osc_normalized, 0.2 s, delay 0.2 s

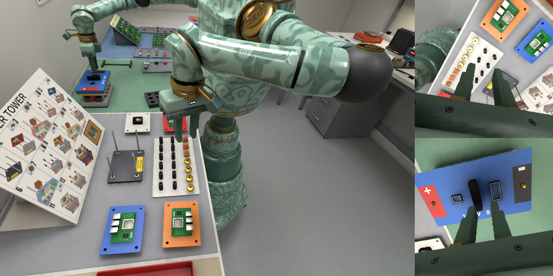R 543 -286 1004, 0 0 -100, -13 -99 0, 22. L 293 392 1124, 0 -1 -100, 98 19 0, 28. Base. Camera 407 806 1488, -29 -70 -65, -95 31 9

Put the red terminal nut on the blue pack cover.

[-0.228, -0.191, -0.055, 0.013, -0.010, 0.257, 0.60, 0.000, 0.000, 0.000, 0.000, 0.000, 0.000, 0.50, 0.000, 0.000, 0.000]
